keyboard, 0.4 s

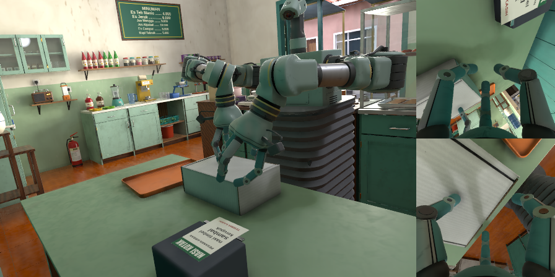R 52 246 853, 6 100 5, 76 -8 64, 103, tips 0 -58 147, 52 30 146, -53 30 146. L 19 221 592, -54 84 5, -51 -28 -81, 35, tips 0 26 147, 22 -13 147, -22 -13 147. Base. Camera 350, -2 22 97, 99 11 0

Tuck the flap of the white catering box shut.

R> r17 z2 thumb 0 -1 0 L> d34 f8 s71 i6 q10 j12
